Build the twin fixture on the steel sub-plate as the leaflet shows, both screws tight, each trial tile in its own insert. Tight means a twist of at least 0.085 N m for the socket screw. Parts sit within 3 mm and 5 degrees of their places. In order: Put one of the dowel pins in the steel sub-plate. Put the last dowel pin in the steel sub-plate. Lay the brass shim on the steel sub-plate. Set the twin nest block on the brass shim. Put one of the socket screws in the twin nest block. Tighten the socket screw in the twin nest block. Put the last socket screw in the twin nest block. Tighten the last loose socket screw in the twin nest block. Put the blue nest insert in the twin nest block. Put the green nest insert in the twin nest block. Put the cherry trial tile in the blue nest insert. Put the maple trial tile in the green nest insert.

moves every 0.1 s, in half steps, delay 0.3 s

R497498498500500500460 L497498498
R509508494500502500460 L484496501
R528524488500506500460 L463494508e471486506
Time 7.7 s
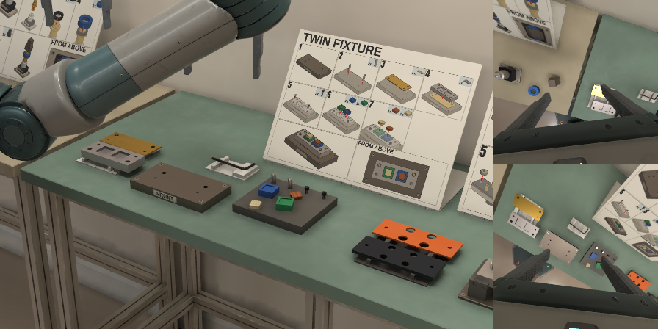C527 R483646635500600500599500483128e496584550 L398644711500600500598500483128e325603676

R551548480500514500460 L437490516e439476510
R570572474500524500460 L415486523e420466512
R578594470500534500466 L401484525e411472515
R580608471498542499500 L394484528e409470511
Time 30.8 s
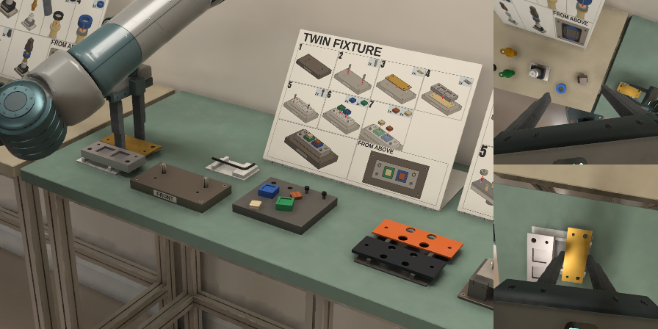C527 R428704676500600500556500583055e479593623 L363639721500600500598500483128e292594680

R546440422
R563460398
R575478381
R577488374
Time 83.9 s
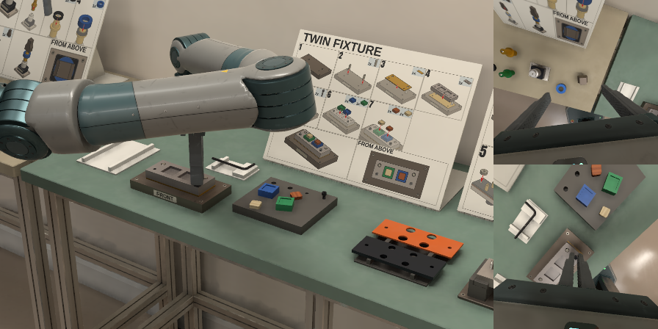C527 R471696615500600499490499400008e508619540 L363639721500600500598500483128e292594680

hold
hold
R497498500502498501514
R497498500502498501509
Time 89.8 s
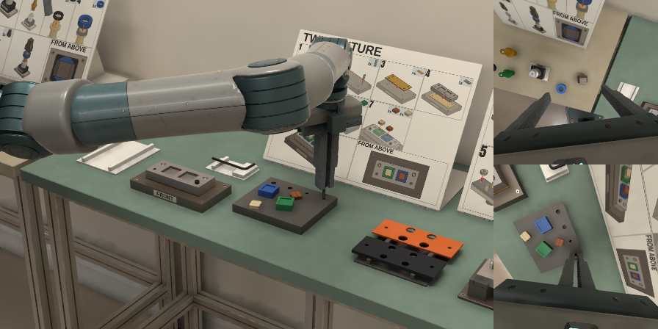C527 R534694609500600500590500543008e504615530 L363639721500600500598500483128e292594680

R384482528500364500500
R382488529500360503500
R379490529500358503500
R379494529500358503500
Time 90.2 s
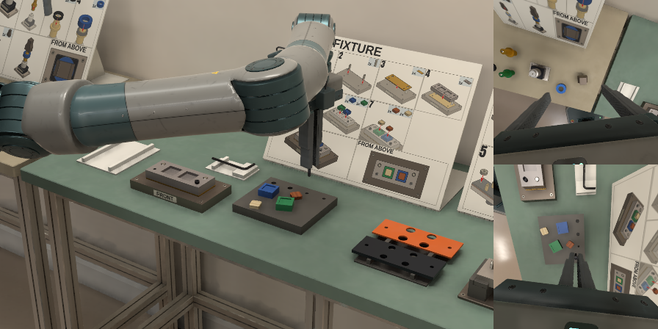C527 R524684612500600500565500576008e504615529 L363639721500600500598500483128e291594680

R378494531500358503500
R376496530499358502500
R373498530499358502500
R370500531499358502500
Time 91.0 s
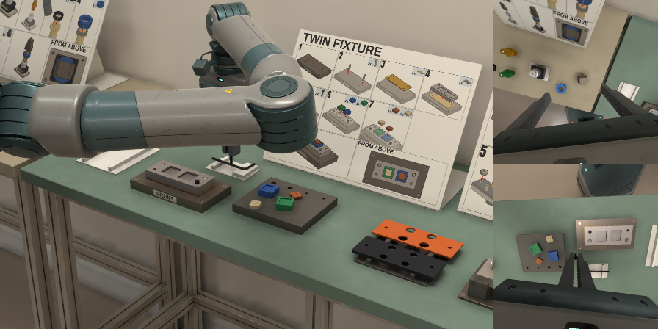C527 R485683622501600500423501563008e510629542 L363639721500600500598500483128e292594680

R368512534500386500500e489560654
R390516527500418500500e485530624
R415518520499450502500e485508590
R447514509
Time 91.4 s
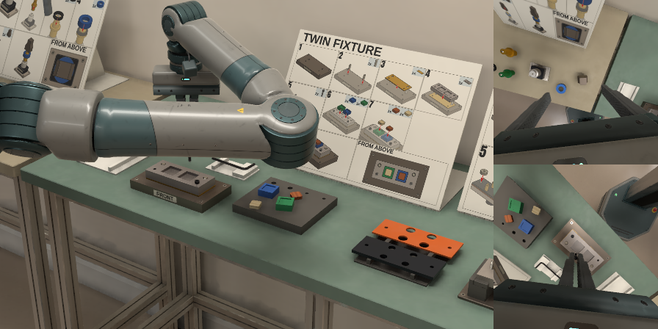C527 R464684627500600500400500490008e512645564 L363639721500600500598500483128e292594680

hold
R488502499502498501500
hold
hold
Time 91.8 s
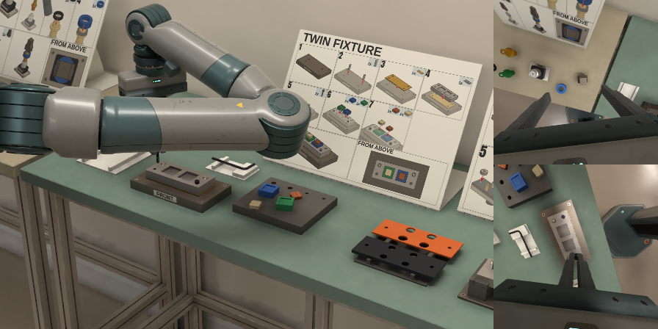C527 R449687631501600499411500455008e509649581 L363639721500600500598500483128e291594680

R498498499
hold
hold
hold
hold
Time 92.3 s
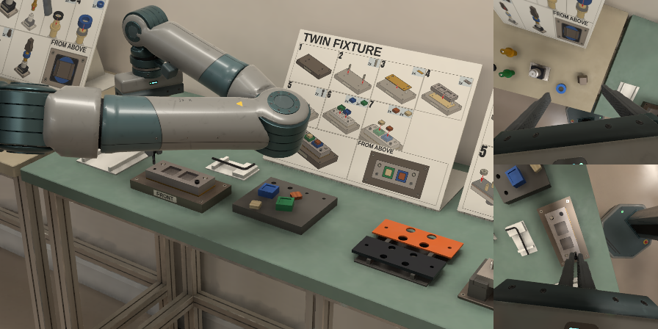C527 R447688632500600500411500454008e509649582 L363639721500600500598500483128e291594680

R498500499500490500500
R498504499500480500500
R498506499500470500500
R500508497500466500500
R500508497500468500500
R498508499500476500500
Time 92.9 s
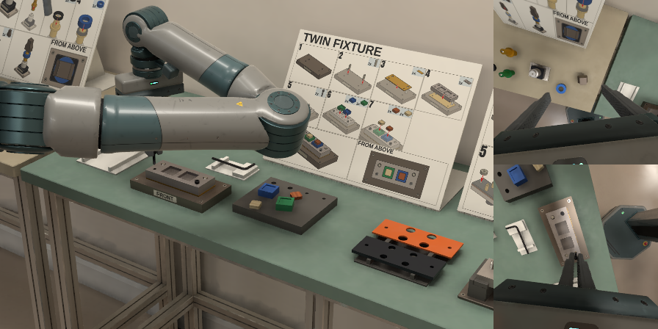C527 R448688632500600500413500450008e509649582 L363639721500600500598500483128e291594680

R497510498
R497512498
R497510498
hold
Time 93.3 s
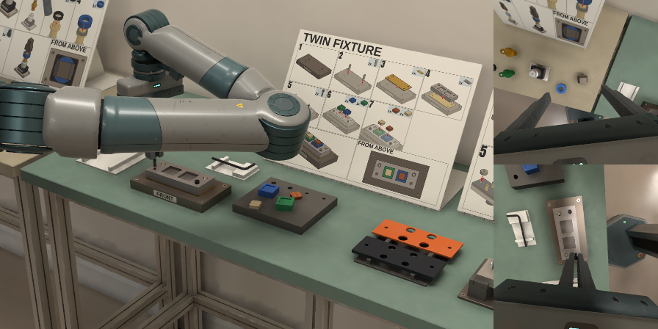C527 R448690631500600500423500436008e509650581 L363639721500600500598500483128e291594680

hold
hold
R498508499
R498518499
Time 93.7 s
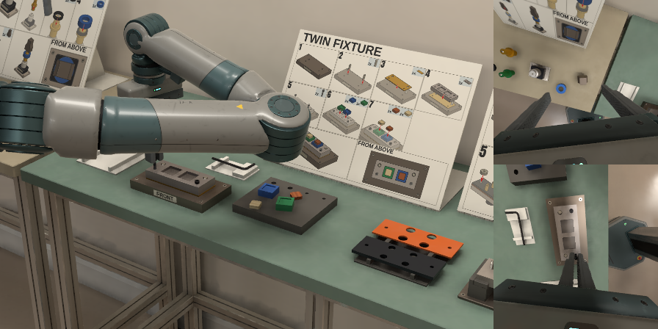C527 R448692631500600500425500434008e509651580 L363639721500600500598500483128e291594680

R498524499
R498522499
R497516498
hold
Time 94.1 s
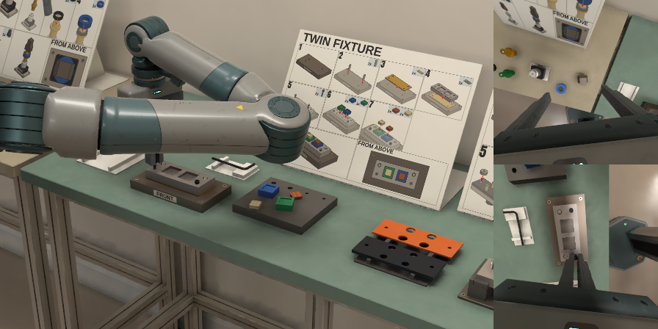C527 R448693631500600500425500434008e509651580 L363639721500600500598500483128e291594680

hold
hold
R498502499500546500500
R498502499501592498500
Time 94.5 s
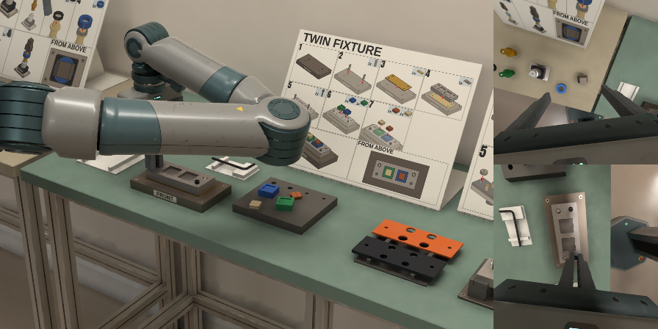C527 R447696631500600500425500434008e509652579 L362639721500600500598500483128e291594680

R498502499501630498500
R498502499501644498500
R498502499500650500500
R498502499500652500500
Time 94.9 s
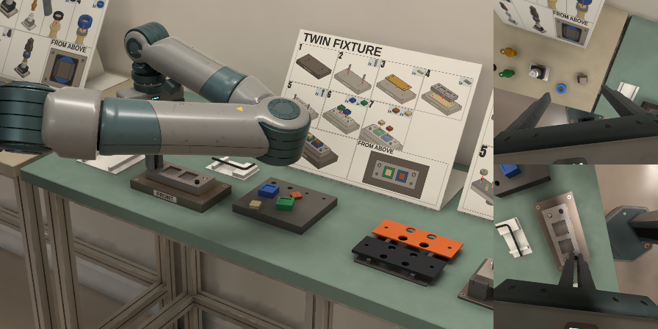C527 R447696631500600500409500458008e509652579 L363639721500600500598500483128e291594680

R498502499500652500500
R498502499498652499500
R498502499498652499500
R498500499498652499500
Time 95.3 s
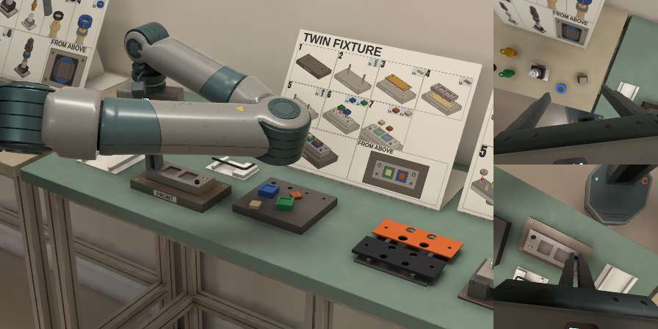C527 R448696631500600500407500538008e510651579 L363639721500600500598500483128e291594680

R498500499500652500500e500492500
R498500499500650500500
R498500499501650498500
R498500499498652499500
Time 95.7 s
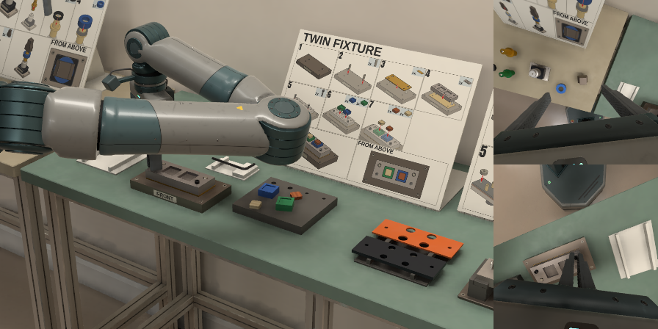C527 R448696631500600500467500594008e510651579 L363639721500600500598500483128e291594680

R498500499498652499500
R498500499500652500500
R498500499500652500500
R498500499500652500500
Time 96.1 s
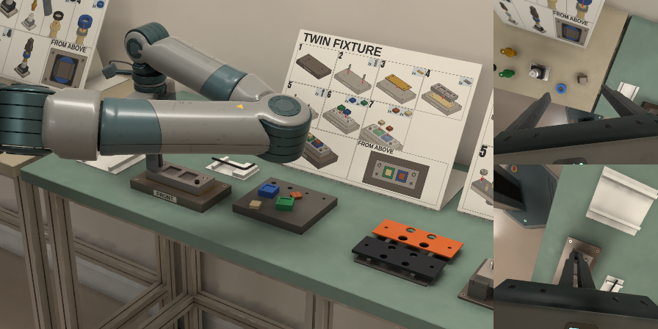C527 R448696631500600500548500588008e510650578 L363639721500600500598500483128e292594680

R498500499498652499500
R498500499498652499500
R498500499498652499500
R498500499501652498500
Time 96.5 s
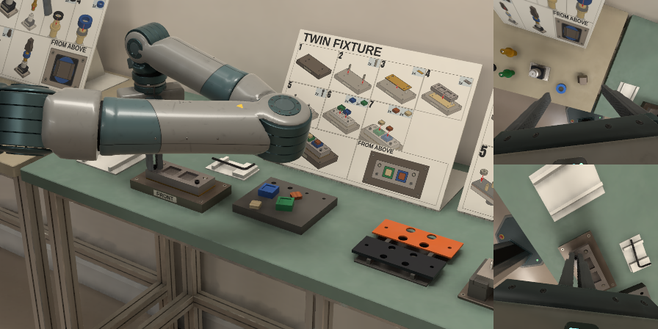C527 R448696631499600500597501522008e510650578 L363639721500600500598500483128e292594680

R498500499501650498500e499494502
R500500500501650498500
R500500500500652500500
R500500500500652500500
